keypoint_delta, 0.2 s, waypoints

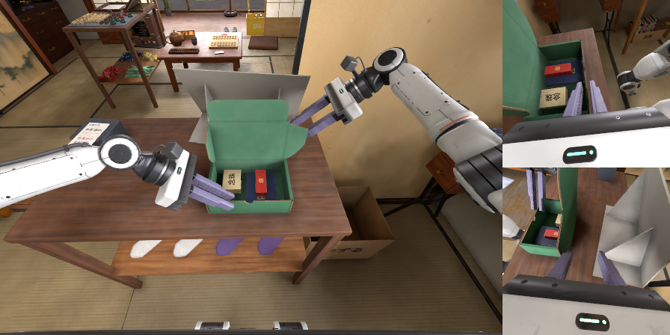R 137 384 469, -70 71 0, 0 0 100, 60. L -60 448 263, 71 70 1, 1 -1 -100, 18. Base. Head 0 50. Camera 1276, 0 77 64, 100 0 0

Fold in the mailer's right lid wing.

R500500500 L501521500499501518499500482 B500500500 E499500
